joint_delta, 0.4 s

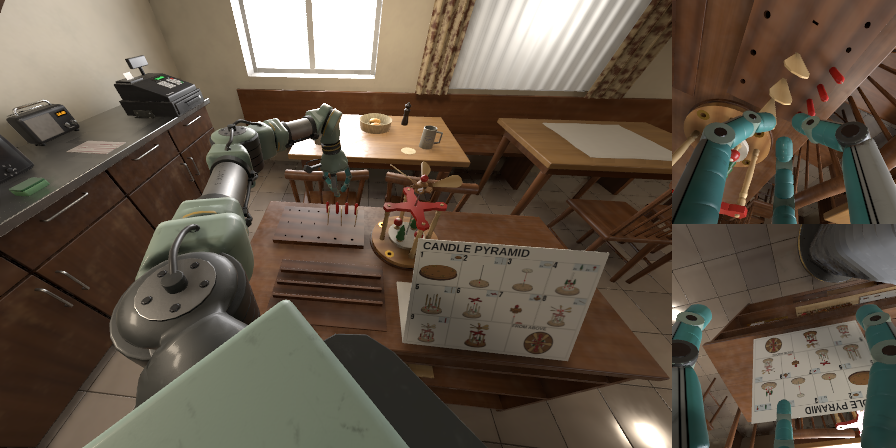R joints 105 45 -75 116 -120 137 114, 403 -204 391, 0 0 -100, 0 100 0, 142, tips 0 -82 147, 71 41 147, -71 41 147. L joints 86 65 -89 64 -115 99 70, 526 543 192, 9 -10 -99, -19 98 -12, 20, tips 0 18 147, 16 -9 147, -15 -9 147. Torso joints 449. Base. Head 48 44. Camera 81 62 667, 48 53 -70, 74 -67 0

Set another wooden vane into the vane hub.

L478498488515445511703501t500500500i501500500m500500500 B500500500
